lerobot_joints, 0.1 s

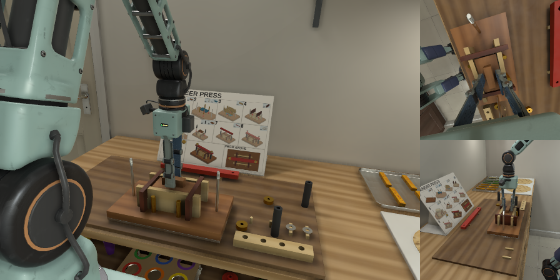R joints 5 16 5 120 -2 45 -90, 431 -8 125, 0 0 -100, 100 1 0, 32. Torso joints 360. Base. Camera -159 -254 466, 91 23 -35, 26 -97 3
{"j1.pos": 5.1, "j2.pos": 16.1, "j3.pos": 4.5, "j4.pos": 119.6, "j5.pos": -1.9, "j6.pos": 44.5, "j7.pos": -89.8, "grip.pos": 23, "t1.pos": 360.3, "forward.pos": 0.0, "left.pos": 0.0, "turn_left.pos": 0.0}

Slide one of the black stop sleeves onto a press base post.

{"j1.pos": 5.2, "j2.pos": 14.9, "j3.pos": 4.6, "j4.pos": 119.2, "j5.pos": -1.7, "j6.pos": 46.2, "j7.pos": -90.0, "grip.pos": 23, "t1.pos": 360.4, "forward.pos": 0.0, "left.pos": 0.2, "turn_left.pos": 0.0}
